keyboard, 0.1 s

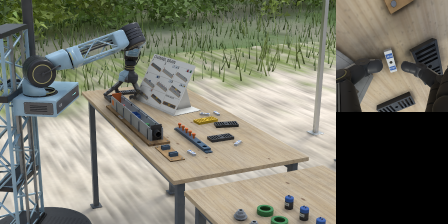R -255 905 3205, -14 99 3, -98 -14 13, 35, tips 0 -30 158, 30 123 159, 0 28 160, -30 120 161. Base. Camera 925, 0 30 96, 100 0 0

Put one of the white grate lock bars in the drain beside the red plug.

> f4 x8 thumb 0 1 0 middle 0 -3 0
